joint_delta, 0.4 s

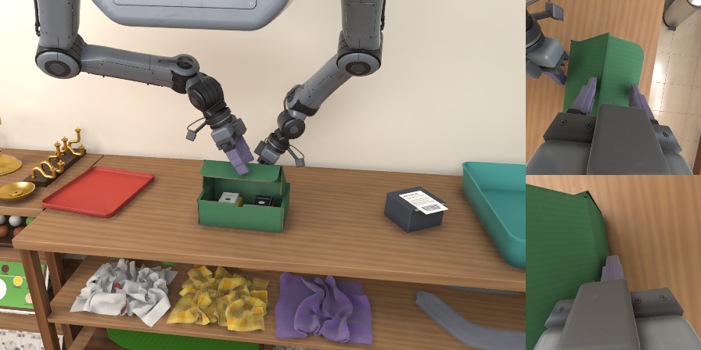R joints 45 11 -89 45 -42 6 25, 443 -7 932, -7 51 -86, 100 0 -8, 0. L joints 29 32 -76 105 -46 -36 37, 291 -13 1051, 4 -47 -88, -100 -1 -5, 60. Torso joints 755. Base. Camera -789 -244 1544, 89 15 -43, 17 -98 1

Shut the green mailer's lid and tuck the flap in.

R503511479526511496518500 L465522437518720437321499 T501 B500500500
